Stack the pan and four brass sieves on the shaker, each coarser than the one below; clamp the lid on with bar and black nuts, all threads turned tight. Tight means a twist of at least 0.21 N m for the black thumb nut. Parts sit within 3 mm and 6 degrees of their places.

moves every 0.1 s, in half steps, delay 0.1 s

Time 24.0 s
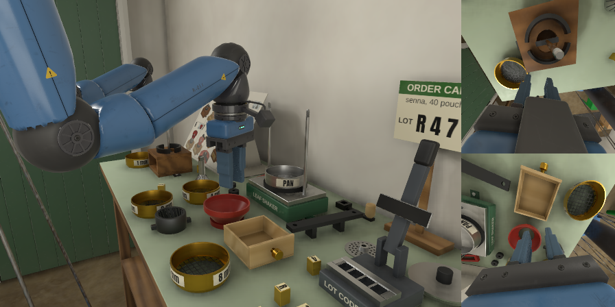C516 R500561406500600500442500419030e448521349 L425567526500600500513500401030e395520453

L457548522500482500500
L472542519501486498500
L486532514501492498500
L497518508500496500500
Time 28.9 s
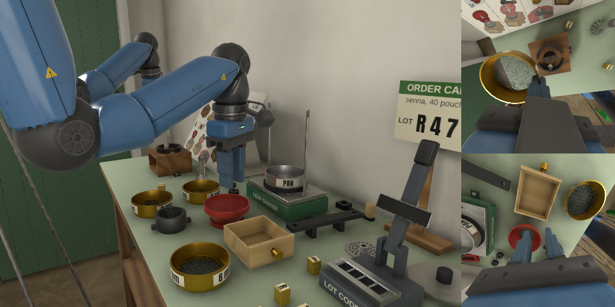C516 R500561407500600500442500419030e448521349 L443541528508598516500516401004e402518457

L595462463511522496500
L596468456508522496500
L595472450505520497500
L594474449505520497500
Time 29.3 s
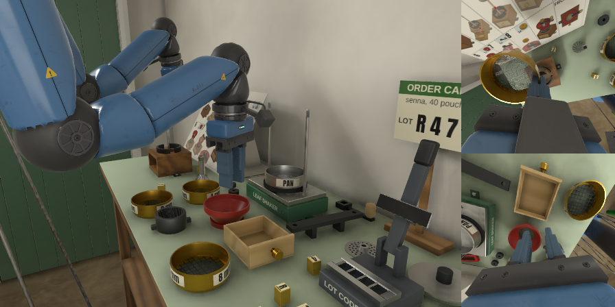C516 R500561407500600500442500419030e448521349 L464533520513597521484523404004e410516456

L593476446504522498500
L592476445504522498500
L590478444503520500500
L591476442503520500500
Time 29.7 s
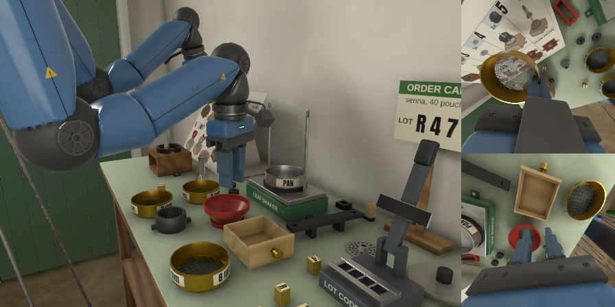C516 R500561407500600500442500419030e448521349 L482529509517596522471526408004e418514455

L591476439500520500500
L588476437499522502500
L585476434499522502500
L583476433500522503500
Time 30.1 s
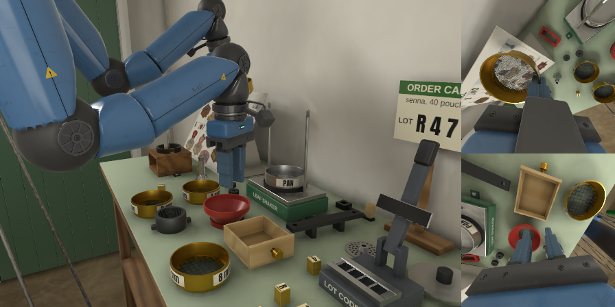C516 R500561407500600500442500419030e448521349 L505523494520596519455526415004e433507453

L582478432499522504500
L580482428496522505500
L579486425495524506500
L575496421495526509500
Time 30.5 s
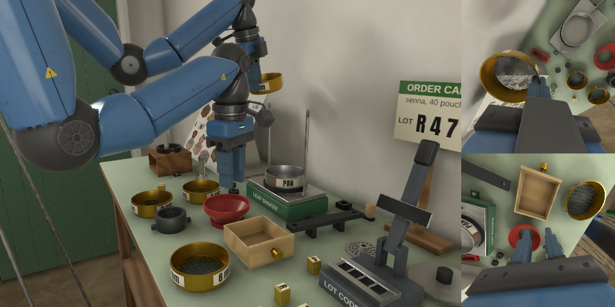C516 R500561407500600500442500419030e448521349 L523519479518597514440522423004e446498449

L567510418495526509500
L550538420495526509500
L531562425495524509500
L508580432495522509500
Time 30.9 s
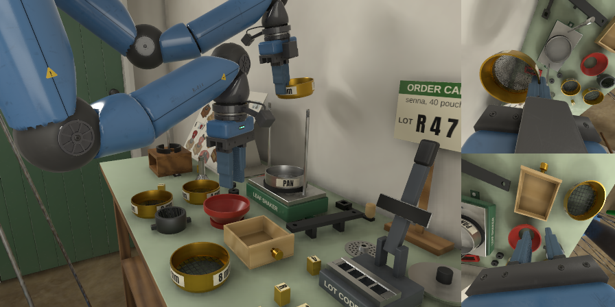C516 R500561407500600500442500419030e448521349 L536525461512599507424514436004e454491443

L487588442495520509500
L470590451495518509500
L461584459495516509500
L456574468497512508500
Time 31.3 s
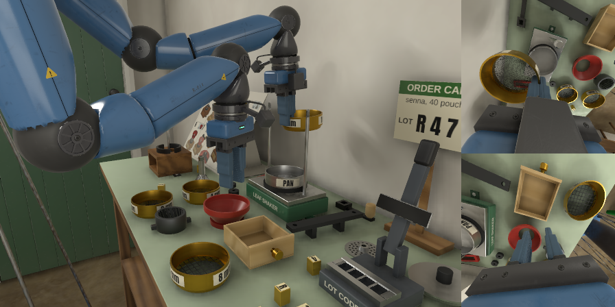C516 R500561407500600500442500419030e448521349 L533544449505600503415506448004e450496438

L459558478498508506500
L468542485499506504500
L476528491498504503500
L487514494499502502500
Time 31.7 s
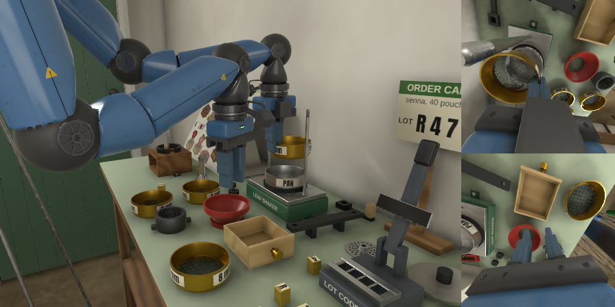C516 R500561407500600500442500419030e448521349 L525556444501600501412501453004e445501437

hold
hold
hold
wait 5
L498512503
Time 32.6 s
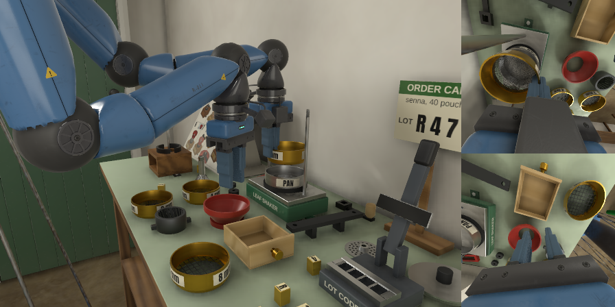C516 R500561407500600500442500419030e448521349 L524557444500600500411500454004e444502437

L496526505
L495536503
L499536502
L500532500
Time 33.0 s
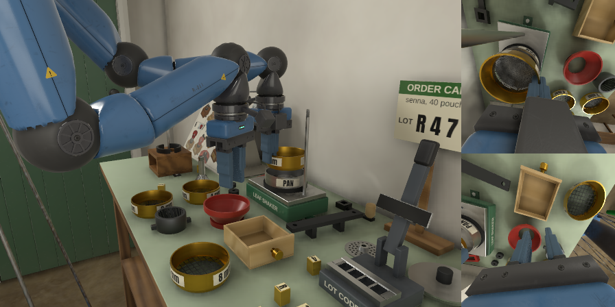C516 R500561407500600500442500419030e448521349 L524563445500600500411500454004e444502437

L500522500
L500510500
hold
hold
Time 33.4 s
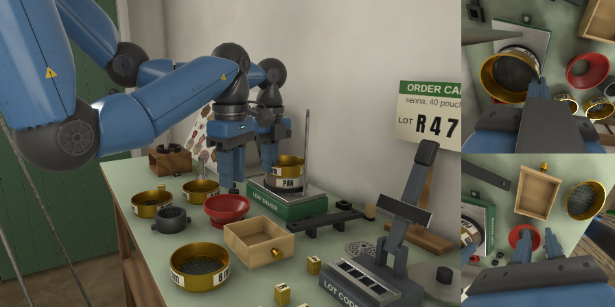C516 R500561407500600500442500419030e448521349 L524567445500600500411500454004e444502437

hold
L498502499500500500522
hold
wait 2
L500500500
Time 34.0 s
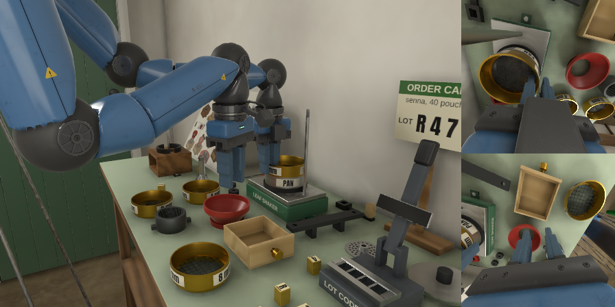C516 R500561407500600500442500419030e448521349 L524568444500600500411500454026e444502437

hold
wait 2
R484504508500494500500 L500482500
R465510516500488500500 L499464502500498500504
R449516523500482500500 L488450509500494500500
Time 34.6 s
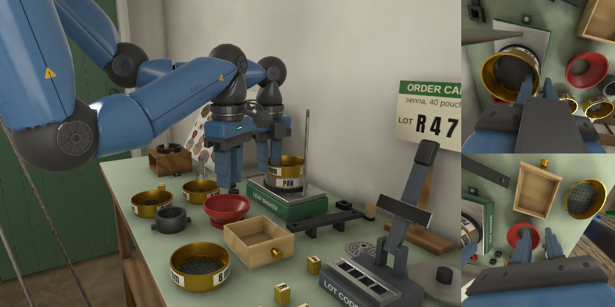C516 R497562408500600500445500416030e447521349 L524564445500600500412501453026e444502437

R435518530500478500500 L472448516500488500500
R423522536500474500500 L444464535500476500500
R415526540500472500500 L421484552500464500500
R411526542500470500500 L410500562500458500500
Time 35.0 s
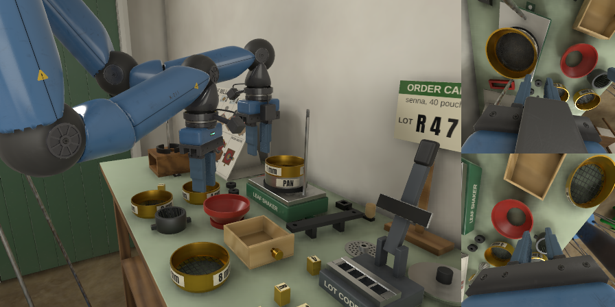C516 R481567416501600500462500407030e442522347 L513556452501600500421501439030e434509439

R410526543502470501500 L410510566500456500500
R411528542502470501500 L411514565500456503500
R415526540502472501500 L411514565500456503500
R427522534500474503500 L412516566500458500500
